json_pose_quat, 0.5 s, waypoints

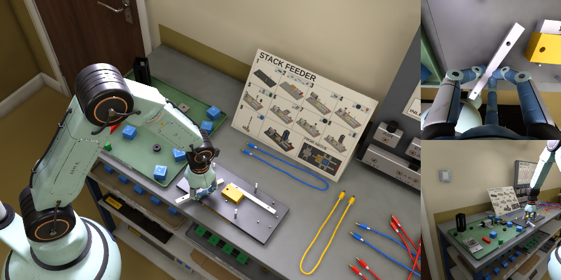R 354 -204 931, 0 1 -100, -47 -89 -1, 8, tips 0 -18 146, 7 7 143, -6 7 143. Base. Camera -181 -621 2104, 49 35 -80, 57 -82 -1
{"arm": {"position": [0.354, -0.204, 0.931], "rotation": [0.003, -0.971, 0.240, -0.001], "gripper": 0.008, "thumb": [0.000, -0.018, 0.146], "index": [0.007, 0.007, 0.143], "middle": [-0.006, 0.007, 0.143]}, "base": [0.000, 0.000, 0.000]}

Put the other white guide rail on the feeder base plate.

{"arm": {"position": [0.354, -0.213, 0.976], "rotation": [0.003, -0.952, 0.307, -0.002], "gripper": 0.000, "thumb": [0.000, -0.004, 0.139], "index": [0.000, -0.001, 0.138], "middle": [0.003, -0.002, 0.137]}}
